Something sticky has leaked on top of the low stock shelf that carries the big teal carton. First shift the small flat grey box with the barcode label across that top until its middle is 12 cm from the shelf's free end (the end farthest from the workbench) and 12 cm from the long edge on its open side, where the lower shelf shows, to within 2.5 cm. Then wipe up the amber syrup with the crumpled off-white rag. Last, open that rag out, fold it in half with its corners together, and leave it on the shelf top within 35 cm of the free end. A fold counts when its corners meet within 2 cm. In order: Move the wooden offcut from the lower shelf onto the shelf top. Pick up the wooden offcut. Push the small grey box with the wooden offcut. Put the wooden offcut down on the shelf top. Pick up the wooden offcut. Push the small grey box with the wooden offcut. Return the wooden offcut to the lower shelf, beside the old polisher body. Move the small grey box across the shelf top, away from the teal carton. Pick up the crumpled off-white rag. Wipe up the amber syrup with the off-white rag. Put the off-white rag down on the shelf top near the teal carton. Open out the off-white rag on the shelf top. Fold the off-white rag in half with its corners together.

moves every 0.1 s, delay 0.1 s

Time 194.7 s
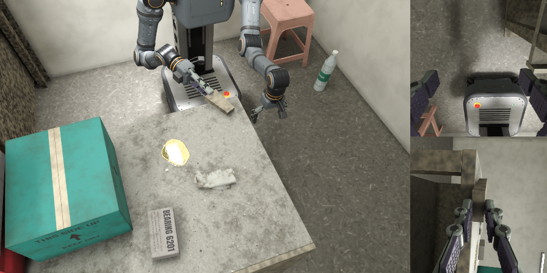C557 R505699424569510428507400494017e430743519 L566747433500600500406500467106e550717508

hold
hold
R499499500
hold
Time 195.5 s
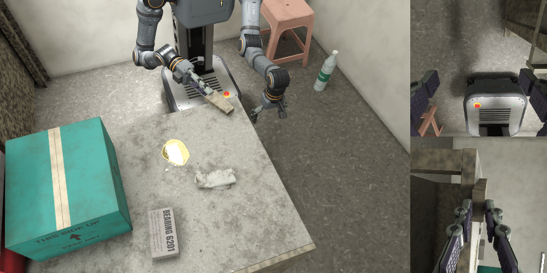C557 R504699424569510428507400494017e429743519 L566747433500600500406500467106e550717508

R500501501500500500515
R500501501
hold
hold
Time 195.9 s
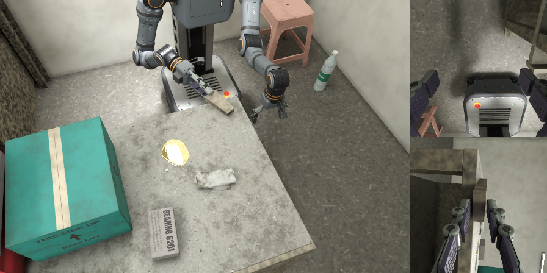C557 R504699424569510428507400494029e429743519 L566747433500600500406500467106e550717508

R501499501500500499500
R502499499498501497500
R504499497496501495500
R505499496495502495500
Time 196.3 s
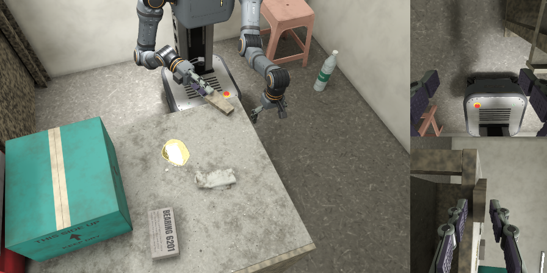C557 R505699424568507427505400494032e430743520 L566747433500600500406500467106e550717508

R505499496495502495500
R503499498
hold
hold
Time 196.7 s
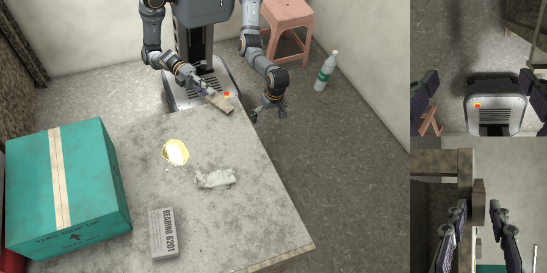C557 R506699422567500426500400500032e438745524 L566747433500600500406500467106e550717508

R500499501500500500468
hold
hold
hold
